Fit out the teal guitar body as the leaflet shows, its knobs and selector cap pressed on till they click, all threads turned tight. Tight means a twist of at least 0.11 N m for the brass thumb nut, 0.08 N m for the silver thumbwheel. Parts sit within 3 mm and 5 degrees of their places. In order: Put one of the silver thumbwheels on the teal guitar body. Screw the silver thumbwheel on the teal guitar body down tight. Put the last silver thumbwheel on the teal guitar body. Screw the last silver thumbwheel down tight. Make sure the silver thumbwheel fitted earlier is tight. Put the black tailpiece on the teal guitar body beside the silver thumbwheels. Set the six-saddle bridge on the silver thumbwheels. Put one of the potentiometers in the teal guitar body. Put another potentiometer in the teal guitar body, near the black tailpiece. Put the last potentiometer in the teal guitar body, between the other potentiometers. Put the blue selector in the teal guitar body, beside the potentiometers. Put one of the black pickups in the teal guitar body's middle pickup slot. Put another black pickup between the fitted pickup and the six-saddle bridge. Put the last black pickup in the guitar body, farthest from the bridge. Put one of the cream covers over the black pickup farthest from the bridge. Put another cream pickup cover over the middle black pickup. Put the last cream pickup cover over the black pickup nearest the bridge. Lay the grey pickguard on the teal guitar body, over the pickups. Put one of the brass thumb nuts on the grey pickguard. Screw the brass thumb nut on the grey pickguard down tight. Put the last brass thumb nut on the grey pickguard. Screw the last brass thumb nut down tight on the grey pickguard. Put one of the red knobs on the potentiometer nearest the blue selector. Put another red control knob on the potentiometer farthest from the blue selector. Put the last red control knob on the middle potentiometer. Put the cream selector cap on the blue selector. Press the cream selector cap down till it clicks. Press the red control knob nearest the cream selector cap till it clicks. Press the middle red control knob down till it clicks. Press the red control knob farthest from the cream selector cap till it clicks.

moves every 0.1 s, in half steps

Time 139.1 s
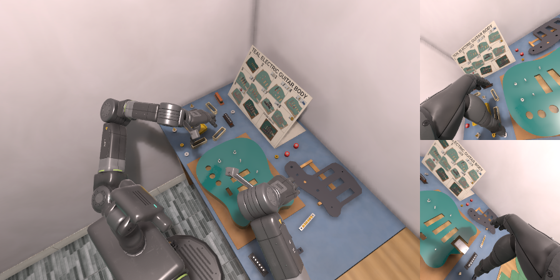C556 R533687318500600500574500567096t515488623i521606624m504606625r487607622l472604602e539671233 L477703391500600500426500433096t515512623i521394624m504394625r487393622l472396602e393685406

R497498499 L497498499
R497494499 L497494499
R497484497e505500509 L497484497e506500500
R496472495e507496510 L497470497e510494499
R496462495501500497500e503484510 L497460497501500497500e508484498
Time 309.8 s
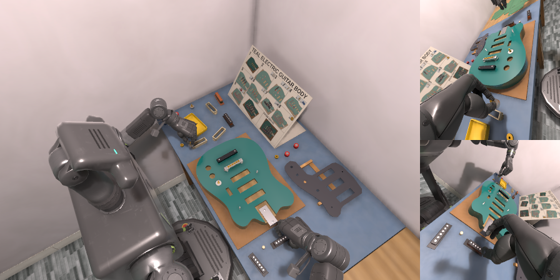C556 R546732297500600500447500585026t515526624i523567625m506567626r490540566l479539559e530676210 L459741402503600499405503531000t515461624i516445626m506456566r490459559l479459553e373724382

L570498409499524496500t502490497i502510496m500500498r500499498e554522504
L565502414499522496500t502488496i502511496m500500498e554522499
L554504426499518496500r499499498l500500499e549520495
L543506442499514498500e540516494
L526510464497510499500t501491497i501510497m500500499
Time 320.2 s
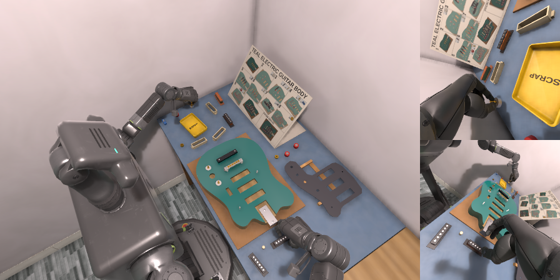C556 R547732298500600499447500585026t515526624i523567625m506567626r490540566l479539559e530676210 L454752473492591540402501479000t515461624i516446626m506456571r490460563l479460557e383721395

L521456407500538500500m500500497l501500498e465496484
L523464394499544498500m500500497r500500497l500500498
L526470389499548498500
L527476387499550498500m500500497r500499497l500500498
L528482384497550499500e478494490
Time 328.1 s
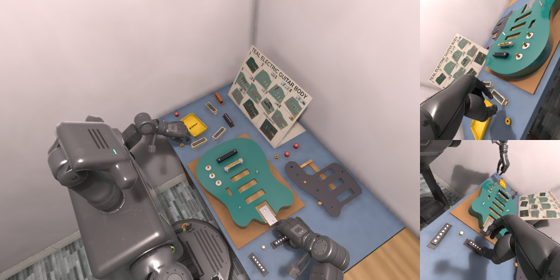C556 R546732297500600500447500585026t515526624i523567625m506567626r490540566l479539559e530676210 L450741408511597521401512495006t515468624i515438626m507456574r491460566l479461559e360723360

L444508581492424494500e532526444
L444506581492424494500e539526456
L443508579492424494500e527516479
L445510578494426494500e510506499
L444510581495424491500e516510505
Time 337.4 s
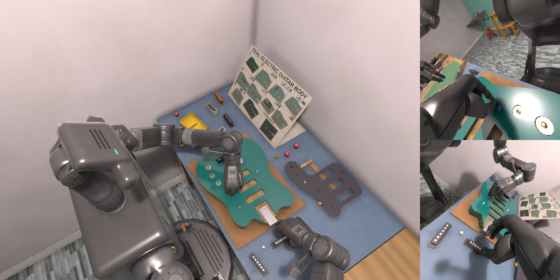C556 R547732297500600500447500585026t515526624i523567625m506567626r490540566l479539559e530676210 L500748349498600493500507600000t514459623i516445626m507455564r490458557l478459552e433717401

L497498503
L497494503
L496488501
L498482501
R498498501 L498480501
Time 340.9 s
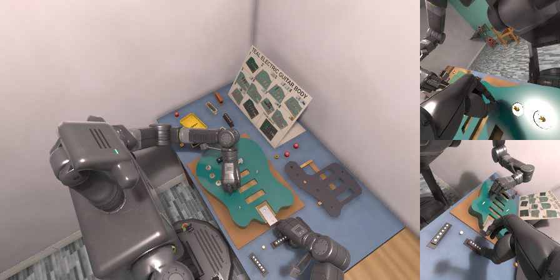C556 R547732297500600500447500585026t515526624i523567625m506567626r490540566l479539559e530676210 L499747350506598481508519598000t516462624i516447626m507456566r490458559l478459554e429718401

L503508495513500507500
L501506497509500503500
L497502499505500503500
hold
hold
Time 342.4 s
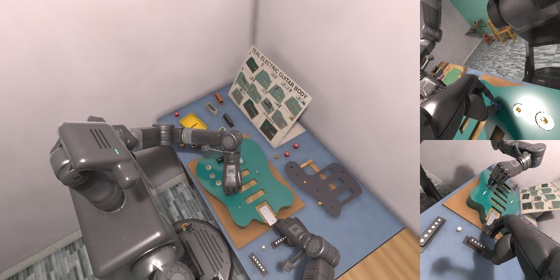C556 R548749302500600500453500588030t515525624i523569625m506569626r490540566l479539559e530684215 L499747349502599488508512599005t515468625i515439626m507456569r490459562l478459555e432717401

L495474506m499499503r500502503l500500502
L492456519500496500500m499500502r500500502
L486442536502492499500m500500502r500500502
L476444564504488501500m500500502r500500502l500500501
L467454588504482501500
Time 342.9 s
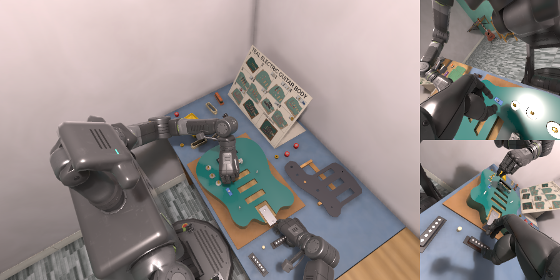C556 R548749302500600500453500588030t515524624i523569625m506569626r490540566l479539559e530684215 L496735359503599490501510600006t515468625i515438626m506455573r490460566l478459557e430713407

L461464607504478501500
L456472613505476503500m500501501l501502502
L457480616505476503500
L458486618505476503500m500501501
L458492618505476503500
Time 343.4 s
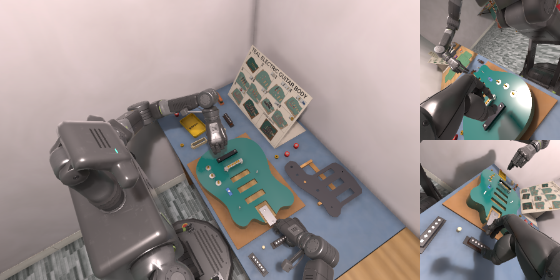C556 R548749302500600500453500588030t515524624i523569625m506569626r490540566l479539559e530684215 L485729391503600495478505597006t515468625i515438626m506456574r490460566l479461559e410703418

L459494616505476503500
L460498611505478503500
L464502604506480505500
L470504589506482505500
L476506569503484503500
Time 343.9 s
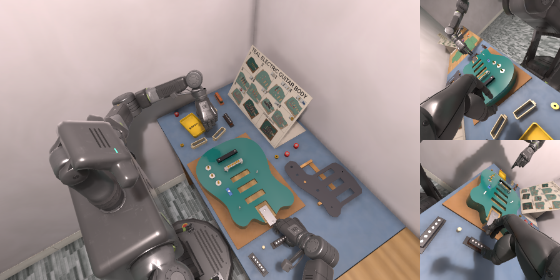C556 R548749302500600500453500588030t515524624i523569625m506569626r490540566l479539559e530684215 L476730418500600499460501592006t515468625i515438626m506457574r490460566l479461559e397695423

L482510543503490501500
L490512526
L495508510502498499500
hold
hold
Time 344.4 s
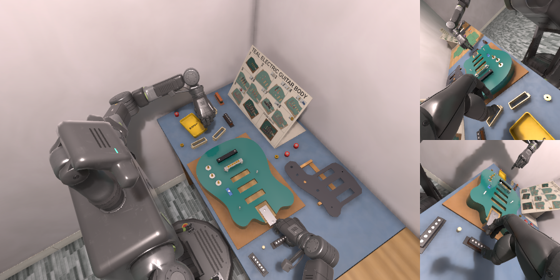C556 R548749302500600500453500588030t515524624i523569625m506569626r490540566l479539559e530684215 L474732423500600500456500590006t515468625i515438626m506457574r490460566l479461559e395694423

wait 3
L501498497
L503498497
L501498497
hold
hold
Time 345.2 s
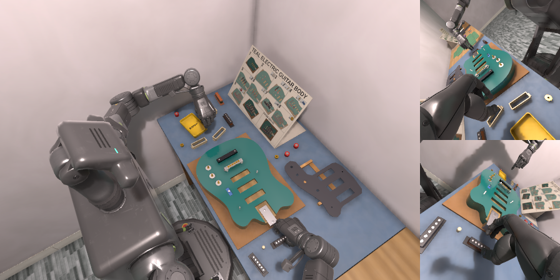C556 R548749302500600500453500588030t515524624i523569625m506569626r490540566l479539559e530684215 L474732423500600500456500590006t515468625i515438626m506457574r490460566l479461559e395694423

R499510498
R501524497
R501530497
R501530497
R499528498e502506508
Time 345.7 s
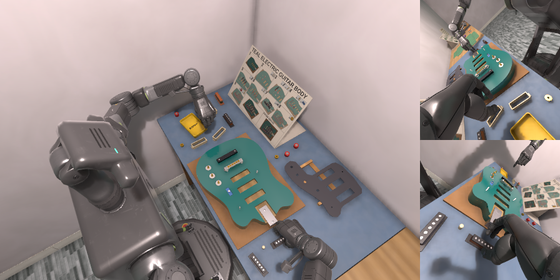C556 R548755302500600500453500588030t515524624i523569625m506569626r490540566l479539559e530687216 L474732423500600500456500590006t515468625i515438626m506457574r490460566l479461559e395694423

R499526498
R500518500
R498510501
R497504499
hold
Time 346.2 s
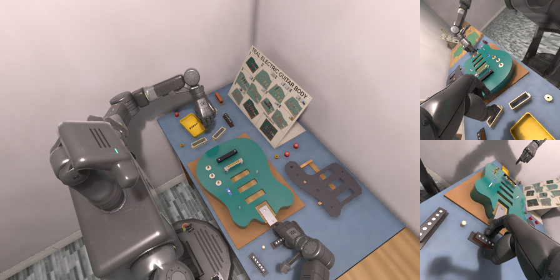C556 R548759302500600500453500588030t515524624i523569625m506569626r490540566l479539559e530688217 L474732423500600500456500590006t515468625i515438626m506457574r490460566l479461559e395694423

hold
hold
Rt500505500i500496500m500494500
hold
Rt500505500i500496500
Rt500504500i500496500m500494499
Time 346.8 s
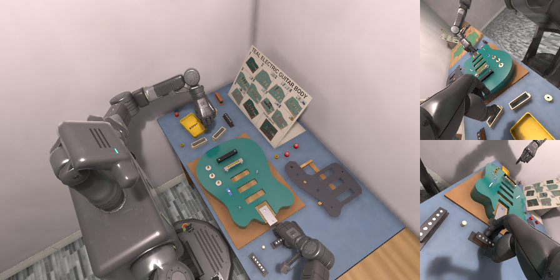C556 R548759302500600500453500588021t515529624i523565625m506564626r490540566l479539559e530688217 L474732423500600500456500590006t515468625i515438626m506457574r490460566l479461559e395694423

Rt500504500i500496500m500494500
Rt500504500i500496500
Rt500499500i500496500m501500500
Ri500496500
Ri500498500m500501499
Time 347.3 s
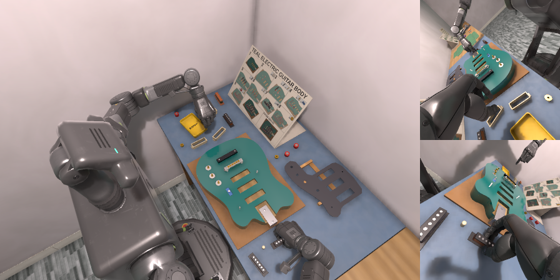C556 R548759302500600500453500588016t515530625i524560625m507561626r490540566l479539559e530688217 L474732423500600500456500590006t515468625i515438626m506457574r490460566l479461559e395694423

Rt500507499m500496499r500500499
Rt501512497i500499499m499494498r500500497l500500498
Rt501515496i499497498m500493498l501500497
R500490500t501513496i499496498r500500497
R500474500i499495498m500493497r500500497l501501497
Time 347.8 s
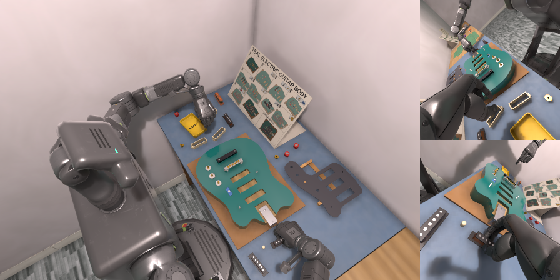C556 R548758302500600500453500588013t516533624i523561625m507560626r490540563l479539557e530688217 L474732423500600500456500590006t515468625i515438626m506457574r490460566l479461559e395694423

R497452505r500500497
R491432511t500511497r500500497l500500498
R482426529r500500497l500500498
R468434552501498497500
R455446577503498495500r500501497l500501498
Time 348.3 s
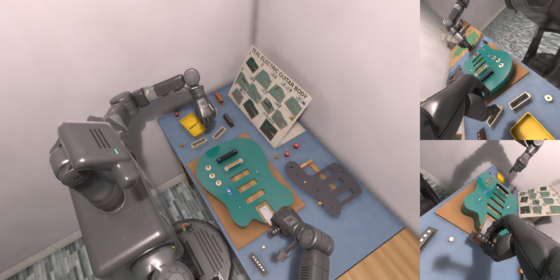C556 R545743309501600501452500588013t516532624i523560625m507560625r490540559l479540554e532684217 L474732423500600500456500590006t515468625i515438626m506457574r490460566l479461559e395694423

R445460597503498495500e528506562
R438476608503498495500
R436488610503498495500r499501499l500501499
R437496606505498494500
R438502604505498494500
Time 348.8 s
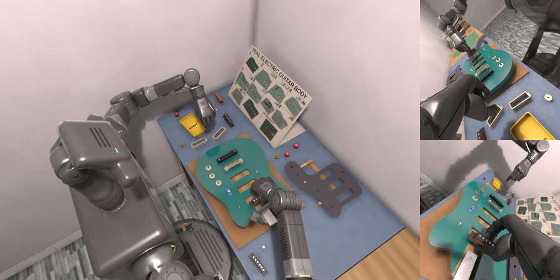C556 R529738337506600503451500587013t516532624i523560625m507560625r490542557l478541552e538688239 L474732423500600500456500590006t515468625i515438626m506457574r490460566l479461559e395694423

R447508590505498494500r500501499l500501499
R456512573
R470514550503500497500
R482514529
R489512512
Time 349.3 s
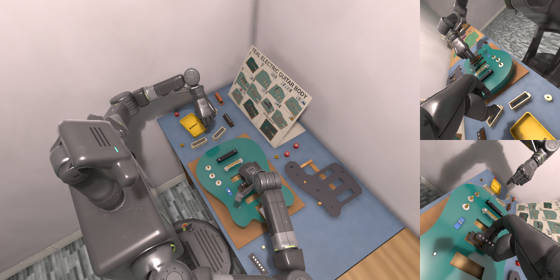C556 R519742356509599505450500587013t516532624i523560625m507560625r490542556l478542551e538694256 L474732423500600500456500590006t515468625i515438626m506457574r490460566l479461559e395694423

hold
R499500498
hold
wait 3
R501496496
hold
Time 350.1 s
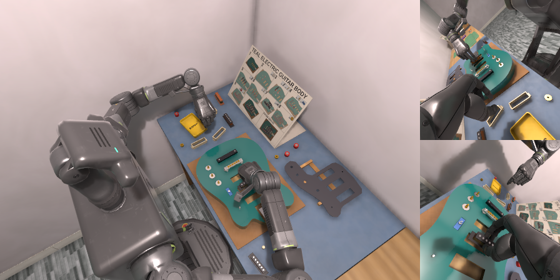C556 R519743356509599505450500587013t516532624i523560625m507560625r490542556l478542551e538694257 L474732423500600500456500590006t515468625i515438626m506457574r490460566l479461559e395694423

hold
Ri500496499m499492497r500501500
hold
R499500496e503494501
R499506496501496497500
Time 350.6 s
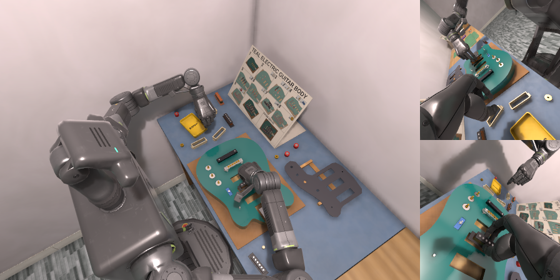C556 R519743356509599505450500586013t516532624i524560625m506559626r490543556l478542551e538694256 L474732423500600500456500590006t515468625i515438626m506457574r490460566l479461559e395694423

R500510494501494496500
R500510494501496497500
R499508496
R499506498
R497506499
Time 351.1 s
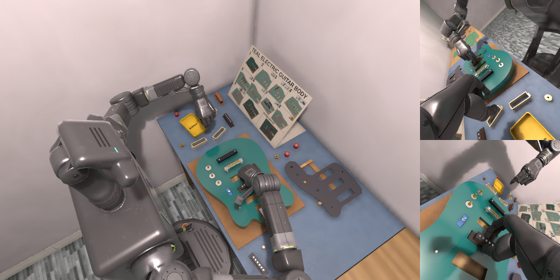C556 R519746355511599506447500585013t516532624i524560625m506559626r490543556l478542551e537694256 L474732423500600500456500590006t515468625i515438626m506457574r490460566l479461559e395694423

R497504497
R497504497
R499504496
R496504495499500503500
R499504496497500505500
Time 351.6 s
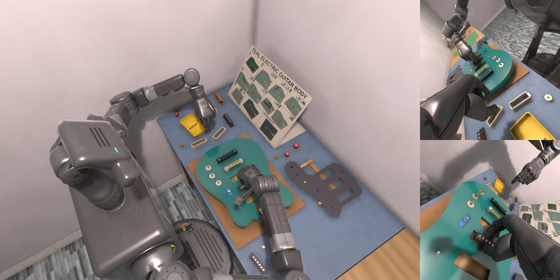C556 R518747355509599506447500585013t515532624i524560625m506559626r490543556l478542551e537695256 L474732423500600500456500590006t515468625i515438626m506457574r490460566l479461559e395694423

R502506499494500508500
R504508501493500511500
R504508501493500511500
R502506499
R501500497499500503500
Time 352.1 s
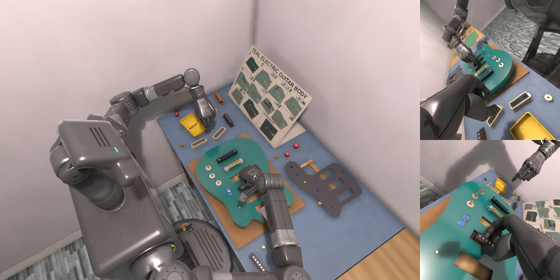C556 R519750355502600501447501585013t515532624i524560625m506559625r490543556l478542551e537696259 L474732423500600500456500590006t515468625i515438626m506457574r490460566l479461559e395694423

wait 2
R499500498
Lt500505501i500494501m500500504
Lt499518502i501480502m499499520
Lt500533501i503467501m498478542
Lt500538498i507464498m498448546
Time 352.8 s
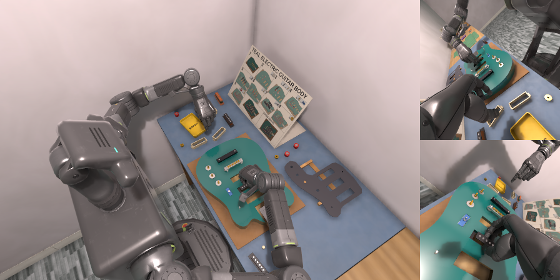C556 R519750355502600501447500585013t515532624i524560625m506559625r490543556l478542551e537696259 L474732423500600500456500590032t514484627i516419628m505455595r490460566l479461559e395694423

Lt501528496i506475496m500445530
Li506488497m502457510
Lm502479500
hold
Lt500501500
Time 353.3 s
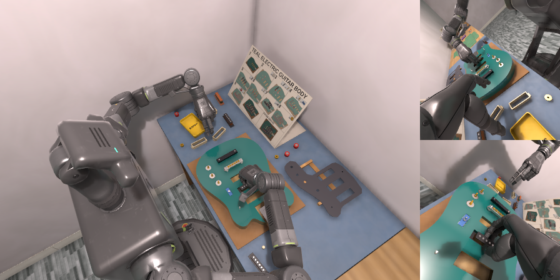C556 R519750355502600501447500585013t515532624i524560625m506559625r490543556l478542551e537696259 L474732423500600500456500590096t515512623i524394624m506394625r490460566l479461559e395694423

hold
Rt501506499i499498500m500495498 L501492497500498500500t500489502i500505501m500505500
Rt500501500i500499500m500499500 L503482501500494500500t500483501i500511501m500511500
Rt500499500i500501500m500501500 L509478508500484500500t500485501i500512501m500512500
Rt500499500i500502500m500502500 L517482515500470500500t500490500i500511500m500512500
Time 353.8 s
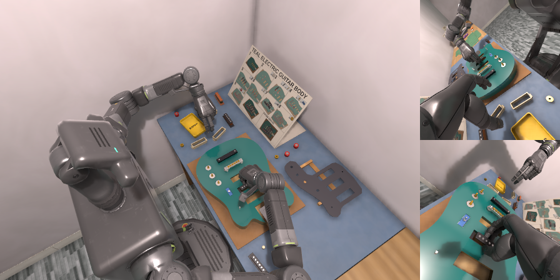C556 R519749355502600501447500585015t516530625i524560625m506560626r490543556l478542551e537696259 L475729424500600500451500587079t515498625i524405626m506403625r490460566l479461559e395693423

R501498496t500498500i500503500m500503500 L527486525500456500500t500490500i500511500m500512500
Rt500498500i500503500m500503500 L534492533500444500500t500486500i500511500m500512500
R499494498t500495500i500505500m500507500r500499502l500499501 L539498538500434500500t500487500i500511500m500512500
R499490498t500497500r500500504l501498505 L542504541500428500500t500489500i500511500m500512500
R499484498r500499504l501497505 L546510544502424499500t500492500i500512500m500512500
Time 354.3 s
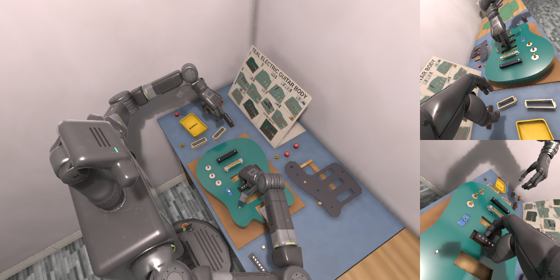C556 R519749355502600501447501585025t515526625i524566625m506567626r490543558l478541552e537696259 L484729434500600499413500550045t515481625i524421626m506421625r490460566l479461559e394693423

R499478498i500502500r500497504l500499504 L546514546502420499500t500500499i500501500m500501500
R501464491r500498505l500500502 L548518546502420499500t500494499i499503499m500503499r500500498l500500498
R507444481l500500502 L547524544502422499500t500498500i500504500m500504500r499500500l501500500
R517434461r500500504 L544530540502428499500t500499500i500504500m500503500r500500499
R527438435l500500502 L539540536502436499500t500496499i500505499m500504499r500499498l500499499
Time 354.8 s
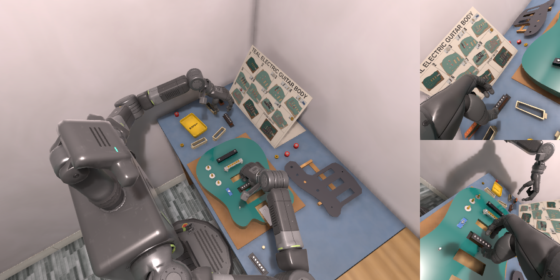C556 R520739353502600501447500585027t515526625i524568625m506568626r490540564l478540557e539691255 L496734445500600499401499488032t515476624i524429625m506428625r490460565l479461559e400698421

R539450412501500502500e509464415 L530546528502448499500t500501500i500501500m501500500r500500501l500500501
R546464395e500464401 L519550515502466499500t500497500i500502500m500502500r500500501l500500501
R548476388499500503500l501500501 L511548507502482499500t500502501i500500501m500500501
R547486391 L503538501t500498500i500501500m500501500
R542496403l501499501 L499522498503498501500t500501500i500499500
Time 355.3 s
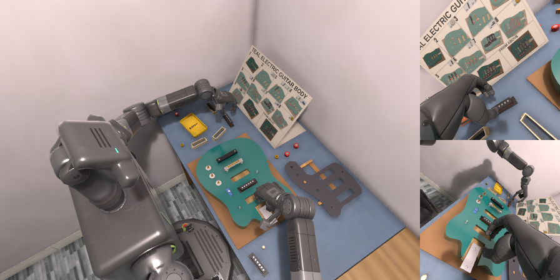C556 R533729325501600501448500585027t515526625i524568625m506568626r490540566l479540559e538682229 L502747451500600499411500455029t515475624i524431626m506430625r490460566l479461560e405705417

R535502420 L497508499
R525510442 L498500501500500500500
R516514464 L498498501
R507514481
hold
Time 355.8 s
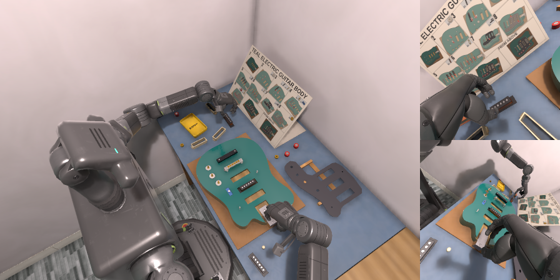C556 R539732311500600501448500585027t515526625i524568625m506568626r490540566l479539560e533680218 L502749451500600500411500454030t515475624i524430625m507430625r490460566l479461560e406705417

R499500498
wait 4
R498498501
hold
hold
hold
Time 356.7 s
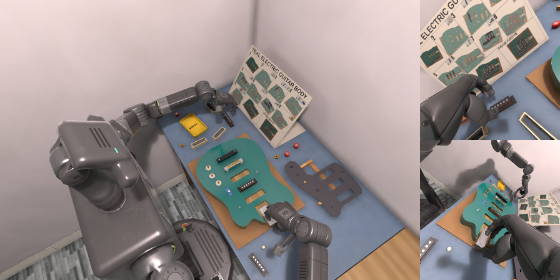C556 R539732311500600500447500585027t515526625i524568625m506568626r490540566l479539560e534680218 L502749451500600500411500454030t515475624i524430625m507430625r490460566l479461560e406705417

L499510498
L499522498
L499530498
L497530499502498499500
L499528498
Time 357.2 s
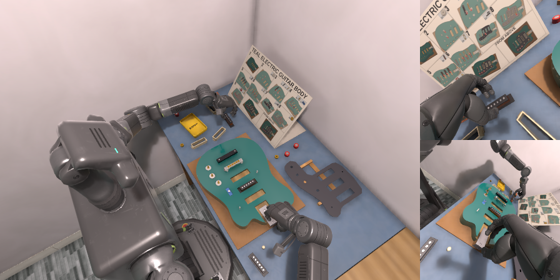C556 R539732311501600500447500585027t515526625i524568625m506568626r490540566l479539560e534680218 L502755451500600500411500454030t515475624i524430625m507430625r490460566l479461560e406707416

L499524498
L497516499
L497508499
L499504498
hold
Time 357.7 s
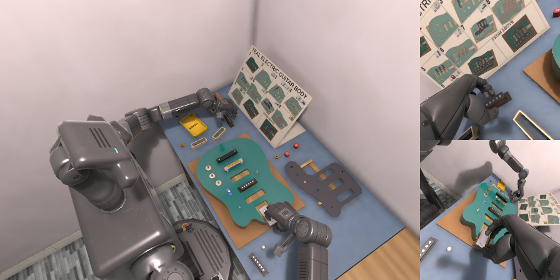C556 R539732311501600500447500585027t515526625i524568625m506568626r490540566l479539560e534680218 L502759451500600500411500454030t515475624i524430625m507430625r490460566l479461560e406709414

hold
hold
Lt500496500i500505500m500505500
hold
Lt500496500i500505500
Lt500496500i500506500m500505500
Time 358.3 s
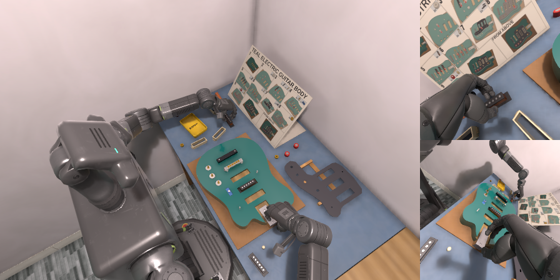C556 R539732311501600500447500585027t515526625i524568625m506568626r490540566l479539560e534680218 L502760451500600500411500454021t515471624i524435625m506435625r490460566l479461560e406709414

Li500505500m500505500
Lt500497500i500506500m500505500
Lt500497500i500506500m500505500
Lt499500500i500501500m500501500
Lt500495499i499502499m500501499r500500499l500500499
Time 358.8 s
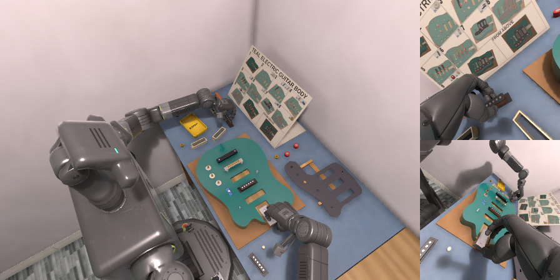C556 R539732311501600500447500585027t515526625i524568625m506568626r490540566l479539560e534680218 L502759451500600500411500454015t515471625i524441626m507440626r490460566l479461560e406709414

L498498501t501490497i499503498m499503498r500500497l500500497
Lt501488497i499505498m499504498l501500497
Lt501489497r500500497
L499488498t501489497i499506498m500506498r500500497l501499497
L499470496
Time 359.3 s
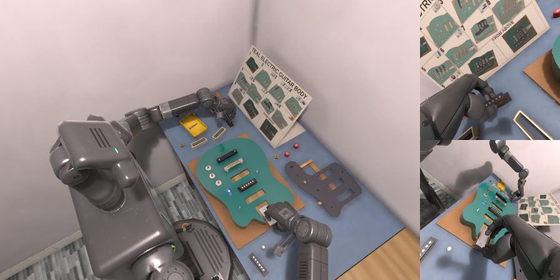C556 R539732311500600500447500585027t515526625i524568625m506568626r490540566l479539560e534680218 L502759451500600500411500454013t515468624i524441625m506440625r490460562l479461556e406709414

L500452485500506500500r500500497
L503440470500516500500r500500497l500500498
L505436444503530501500
L509442417503542501500r500499497l500500498
L512452398503552501500
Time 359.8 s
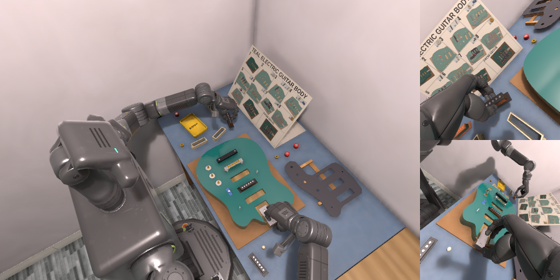C556 R539732311500600500447500585027t515526625i524568625m506568626r490540566l479539560e534680218 L503745440500600502404500473013t515468624i524441625m506440625r490460558l479460553e404704418

L512462387503558501500
L513470383504560501500r500499499l500499499
L513476383504560499500
L513480383502560499500
L514484380502562499500r499499499l500499499
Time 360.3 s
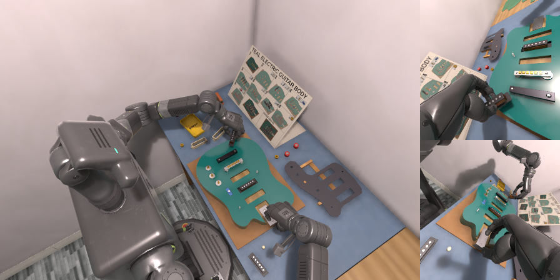C556 R539732311501600500447500585027t515526625i524568625m506568626r490540566l479539560e534680218 L507737406502600506405500532013t515468624i524441625m506440625r490458557l478459551e408704418

L514490378502562499500
L512492381501562497500
L512496385501560497500
L512502391503556497500
L510508407501548497500
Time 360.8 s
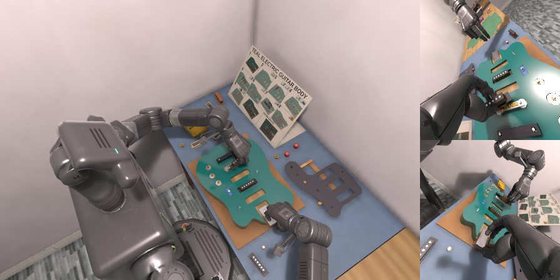C556 R539732311500600500447500585027t515526625i524568625m506568626r490540566l479539560e534680218 L511737379506600507432500574013t515468624i524441625m506441625r490458556l478458551e421707414

L507516424499538498500
L503522451499526498500
L500524475499514498500
L499518490
L497508497
